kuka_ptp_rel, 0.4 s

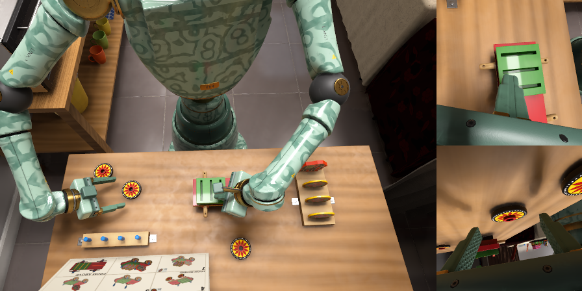R joints 36 59 -63 63 153 -90 83, 357 -360 44, -17 75 -64, -98 -22 0, 84. L joints 67 8 -82 62 119 -83 -50, 464 -47 120, -27 -45 -85, -87 50 1, 0. Torso joints 379. Base. Camera 644 -105 885, -40 11 -91, 24 97 1

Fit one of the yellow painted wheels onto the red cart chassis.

R: PTP_REL {A1 -0.61, A2 -1.98, A3 0.11, A4 -2.13, A5 1.54, A6 -1.10, A7 -0.82}
L: PTP_REL {A1 -1.01, A2 -0.98, A3 -0.04, A4 -1.51, A5 -0.93, A6 0.80, A7 -1.09}
